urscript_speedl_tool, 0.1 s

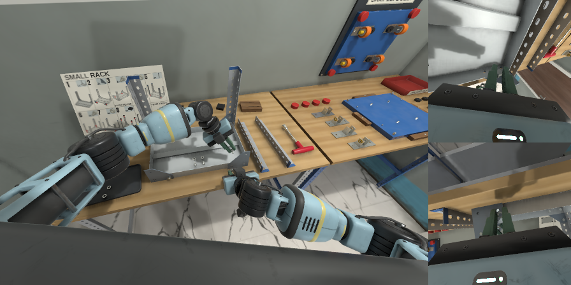R 72 535 312, -15 66 74, -98 2 -21, 12. L 69 506 412, 57 81 -13, 82 -54 19, 12. Base. Head 5 49. Camera 575, 0 75 66, 100 0 0

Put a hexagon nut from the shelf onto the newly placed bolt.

speedl(in_tool([-0.001, -0.032, 0.031, 0.00, 0.00, 0.00]), a=5) # right
rq_move(255) # right
speedl(in_tool([-0.004, -0.032, 0.033, 0.00, -0.06, 0.00]), a=5) # left
rq_move(249) # left
set_base([0.000, 0.000, 0.00])
set_head([0.00, 0.00])
